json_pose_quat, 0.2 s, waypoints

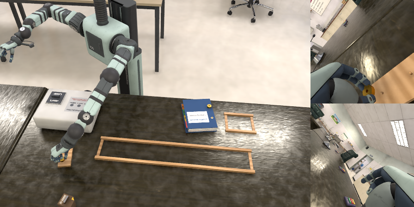R 537 -327 189, 62 11 -78, 77 15 62, 45, tips 13 0 105, 13 78 106, 5 37 62, -8 34 55. L 676 377 47, 0 0 -100, -87 50 -1, 16, tips 13 -24 104, 20 -52 105, 5 -53 105, -8 -34 49. Base. Camera 949 1213 1170, -53 -47 -71, -67 74 0
{"right": {"position": [0.537, -0.327, 0.189], "rotation": [0.214, 0.603, 0.726, 0.253], "gripper": 0.045, "thumb": [0.013, 0.000, 0.105], "index": [0.013, 0.078, 0.106], "middle": [0.005, 0.037, 0.062], "ring": [-0.008, 0.034, 0.055]}, "left": {"position": [0.676, 0.377, 0.047], "rotation": [0.001, -0.502, 0.865, -0.002], "gripper": 0.016, "thumb": [0.013, -0.024, 0.104], "index": [0.020, -0.052, 0.105], "middle": [0.005, -0.053, 0.105], "ring": [-0.008, -0.034, 0.049]}, "base": [0.000, 0.000, 0.000]}

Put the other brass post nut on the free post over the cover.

{"right": {"index": [0.012, 0.078, 0.106]}, "left": {"position": [0.676, 0.377, 0.068], "gripper": 0.001, "thumb": [0.014, -0.037, 0.100], "index": [0.019, -0.046, 0.103], "middle": [0.004, -0.047, 0.103], "ring": [-0.008, -0.034, 0.048]}}
